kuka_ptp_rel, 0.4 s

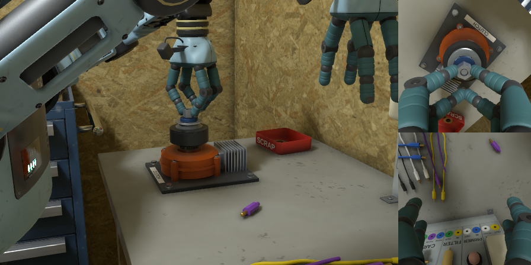R joints 132 -1 -128 43 -36 99 123, 545 -62 217, 0 0 -100, 0 100 0, 112, tips 19 -66 131, 19 66 131, -19 66 131, -19 -66 131. L joints 111 65 -83 123 -67 107 -162, 362 234 131, 0 0 -100, -72 69 0, 12, tips 19 13 130, 19 -15 131, -19 -5 127, -19 5 127. Torso joints 560. Base. Camera 279 -624 313, 10 96 -26, 99 -11 -2

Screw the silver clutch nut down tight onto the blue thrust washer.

R: PTP_REL {A1 0.07, A2 0.09, A3 0.01, A4 0.16, A5 0.01, A6 -0.05, A7 0.03}
L: PTP_REL {A1 1.31, A2 1.51, A3 -0.63, A4 1.55, A5 0.94, A6 -0.06, A7 24.23}
L: GRIP(22.0)
L: SET_thumb({thumb_x -0.1, thumb_y 27.9, thumb_z 11.9})
L: SET_index({index_x 0.0, index_y -39.5, index_z 21.7})
L: SET_middle({middle_x 0.0, middle_y -31.4, middle_z 18.1})
L: SET_ring({ring_x 0.0, ring_y 32.0, ring_z 18.0})
